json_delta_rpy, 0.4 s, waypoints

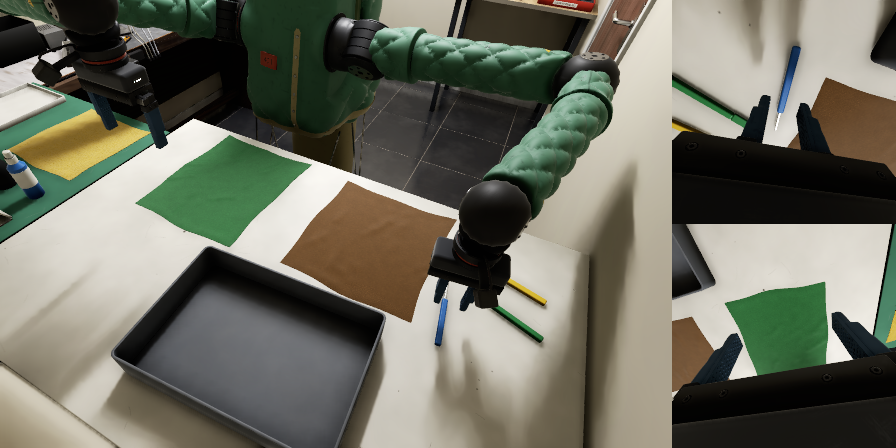R 723 56 1027, 0 0 -100, 0 -100 0, 110. L 680 665 859, 0 -1 -100, 12 -99 1, 34. Base. Camera 1094 620 1404, -64 -28 -72, -44 90 4

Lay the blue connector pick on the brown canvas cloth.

{"right": {"position": {"x": -0.7, "y": -0.3, "z": 0.5}}, "left": {"position": {"x": 1.6, "y": -3.7, "z": -52.0}}}
